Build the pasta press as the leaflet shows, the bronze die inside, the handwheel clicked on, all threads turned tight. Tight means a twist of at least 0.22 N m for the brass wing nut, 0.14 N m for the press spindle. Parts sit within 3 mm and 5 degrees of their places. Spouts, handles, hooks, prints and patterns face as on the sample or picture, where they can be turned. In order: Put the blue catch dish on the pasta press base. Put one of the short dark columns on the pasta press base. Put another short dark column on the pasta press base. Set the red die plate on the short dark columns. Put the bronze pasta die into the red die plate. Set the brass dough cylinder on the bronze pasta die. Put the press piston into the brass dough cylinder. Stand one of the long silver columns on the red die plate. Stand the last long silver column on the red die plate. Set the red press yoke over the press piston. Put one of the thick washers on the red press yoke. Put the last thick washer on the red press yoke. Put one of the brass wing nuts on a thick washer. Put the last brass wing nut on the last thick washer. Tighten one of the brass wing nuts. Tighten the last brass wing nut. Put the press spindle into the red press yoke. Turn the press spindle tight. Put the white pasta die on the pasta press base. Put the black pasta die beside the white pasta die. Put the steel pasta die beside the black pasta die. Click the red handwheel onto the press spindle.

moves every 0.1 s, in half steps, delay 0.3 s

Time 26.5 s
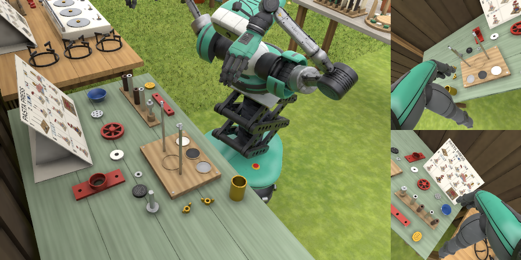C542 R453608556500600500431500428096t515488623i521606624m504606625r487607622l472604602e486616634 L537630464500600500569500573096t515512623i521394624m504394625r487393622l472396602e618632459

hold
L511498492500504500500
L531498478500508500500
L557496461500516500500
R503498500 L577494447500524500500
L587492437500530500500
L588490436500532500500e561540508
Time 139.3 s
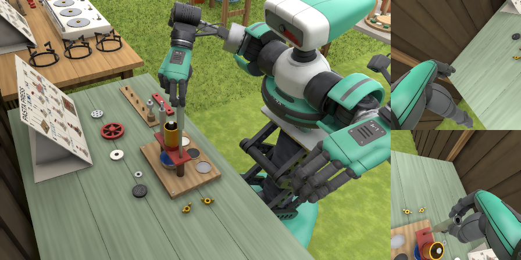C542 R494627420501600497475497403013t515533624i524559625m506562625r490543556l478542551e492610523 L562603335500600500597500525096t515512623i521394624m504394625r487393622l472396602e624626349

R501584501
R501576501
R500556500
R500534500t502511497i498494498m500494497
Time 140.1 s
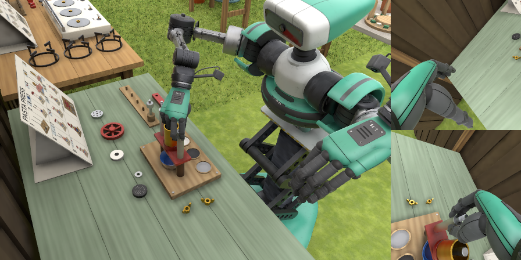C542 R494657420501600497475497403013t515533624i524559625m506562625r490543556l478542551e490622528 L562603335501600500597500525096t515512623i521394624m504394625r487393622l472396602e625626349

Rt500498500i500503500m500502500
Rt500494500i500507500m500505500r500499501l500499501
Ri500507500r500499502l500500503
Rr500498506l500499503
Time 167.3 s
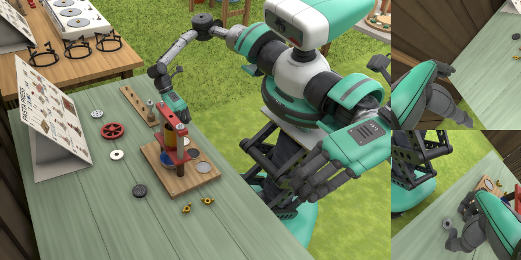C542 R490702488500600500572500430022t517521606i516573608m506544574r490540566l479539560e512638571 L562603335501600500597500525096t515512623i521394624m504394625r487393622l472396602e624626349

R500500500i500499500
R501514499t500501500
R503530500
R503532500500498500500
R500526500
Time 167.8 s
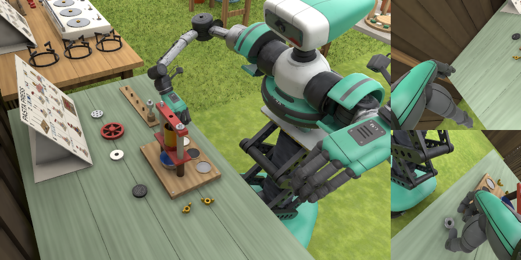C542 R489703488500600500572500430022t517521606i517572608m506544574r490540566l479539560e512638571 L562603335501600500597500525096t515512623i521394624m504394625r487393622l472396602e624626349

R500518500
R500514500t500502500i500497500
R500510500t501504500i501495500
R500508500i501495500
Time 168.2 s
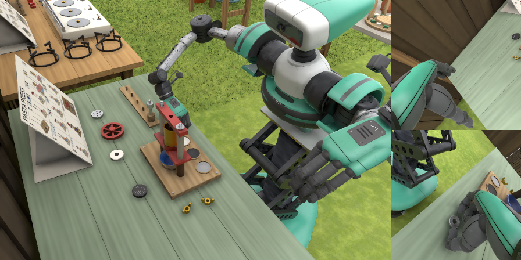C542 R490709488500600500572500431021t517522606i517572608m506544574r490540566l479539560e511640570 L562603335501600500597500525096t515512623i521394624m504394625r487393622l472396602e624626349

Rt501503500i501495500
Rt500503500i500496501
Ri500496501
Rt500503500i500496501
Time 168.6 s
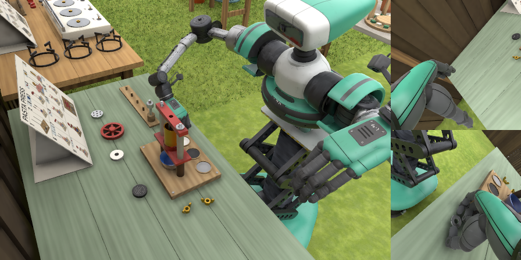C542 R490710488500600500572500431016t517525606i518568607m506544574r490540566l479539560e511640570 L562603335500600500597500525096t515512623i521394624m504394625r487393622l472396602e624626349

Rt500503500i500496501
Rt500501500i500499500
Rt501504498i501496498m500500498r500500498l500500498
Rt500508497i501493497m500500497r500500497l501500497
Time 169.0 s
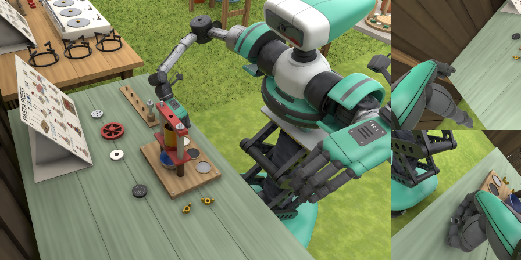C542 R490710488500600500572500431012t517527606i518564607m506544574r490540566l479539560e511640570 L562603335500600500597500525096t515512623i521394624m504394625r487393622l472396602e624626349

Rt500508497i501491497m500500497
Rt500508497m500500497r500500497l501501497
Ri502490497m500500497r500500497
Rm500500497l500500498
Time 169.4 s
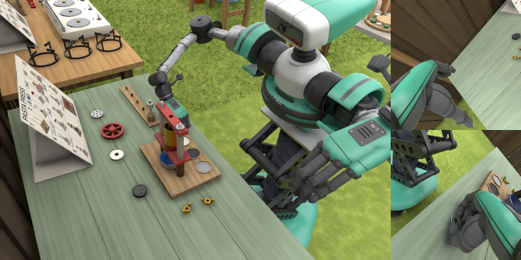C542 R490710488500600500572500431011t518529606i518565607m506544572r490540564l479539557e511640570 L562603335500600500597500525096t515512623i521394624m504394625r487393622l472396602e624626349

Rm500500497r500500497l500500498
R500494503501502501500
R500472503501506501500i501490496m500500497r500500497l500501498
R499444501500516500500
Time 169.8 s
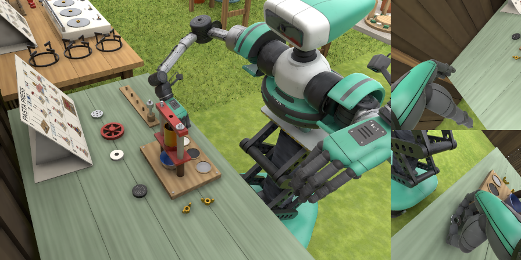C542 R490710488500600500572500431010t518529606i518564607m506544568r490540561l479540555e511640570 L562603335500600500597500525096t515512623i521394624m504394625r487393622l472396602e624626349

R500426500500528500500m500500497r500501498l500501498
R500418497500536500500
R501416496501540499500
R499414493501540499500m500501499r499501499l500501499
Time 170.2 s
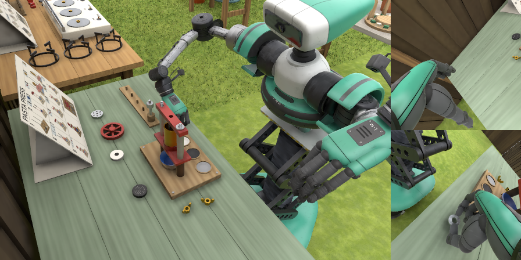C542 R489703488500600500567500426010t518529607i518563608m506544565r491540558l479540553e513638571 L561603335501600500597500525096t515512623i521394624m504394625r487393622l472396602e624626349

R497416491501540499500
R497416489500540500500
R497416486499540499500r500502499
R495418480500540497500
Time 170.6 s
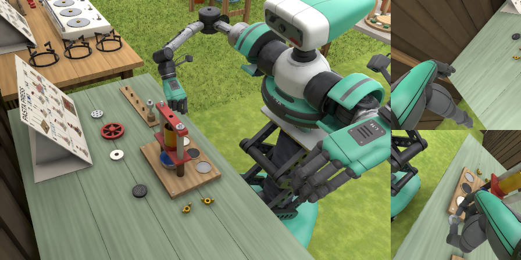C542 R489686487500600501544501410010t518529607i518563608m506544563r490541557l478541551e519633576 L562603335501600500597500525096t515512623i521394624m504394625r487393622l472396602e624626349

R492420474500542497500
R490424467501542499500
R490426462500542500500
R489430455499540499500
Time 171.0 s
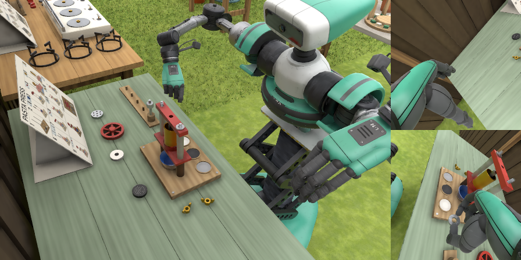C542 R489670484502600501517501402010t518529607i518563608m506545563r490543556l478542551e522630578 L562603335501600500597500525096t515512623i521394624m504394625r487393622l472396602e624626349

R486434449499540499500e449506463
R485438445500542497500e444498451
R484440440501542499500
R484448438500542500500
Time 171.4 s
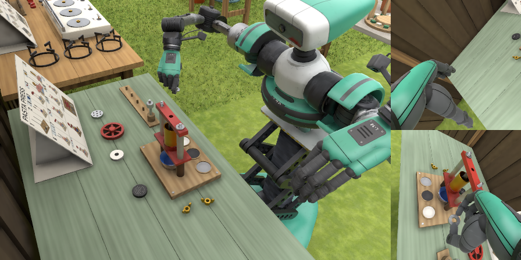C542 R486655476502600500489501401010t518529607i518563608m506545563r490543556l478542551e517631575 L562603335501600500597500525096t515512623i521394624m504394625r487393622l472396602e624626349

R481456432499540499500
R481468426499540499500
R479484422499540499500
R482504431500538500500
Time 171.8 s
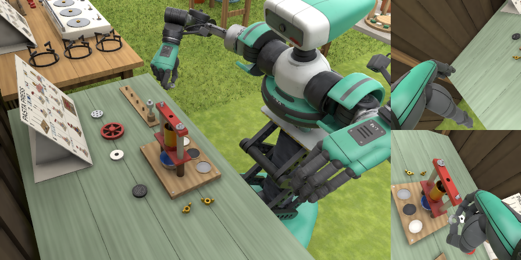C542 R483644463503600500461501408010t518529607i518563608m506545563r490543556l478542551e505630563 L562603335501600500597500525096t515512623i521394624m504394625r487393622l472396602e625626349

R485524448500534500500
R492528469499524501500e489500474
R497516489497512500500e499494496
Re501496501
